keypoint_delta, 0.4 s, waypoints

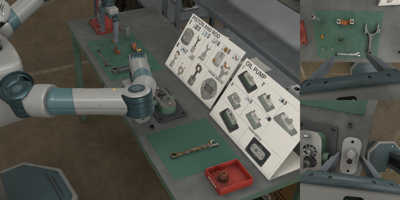R -31 1144 1399, 0 100 0, -91 0 -42, 86. L -187 1005 1837, 0 100 0, 55 0 -83, 128. Base. Camera 1958, 1 61 79, 100 -2 0

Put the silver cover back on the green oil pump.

R500501500464499483536500517 L500500500 B500500500
